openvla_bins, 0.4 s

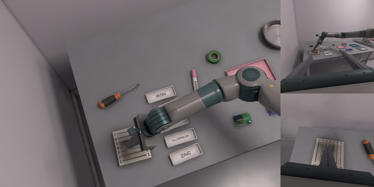R -41 209 1272, -42 47 78, -24 -88 40, 0. L 83 567 877, 9 -82 56, 94 -12 -33, 128. Camera 1304, -10 -40 -91

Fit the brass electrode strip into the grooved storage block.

129 131 134 127 127 127 0 128 128 128 128 128 128 255
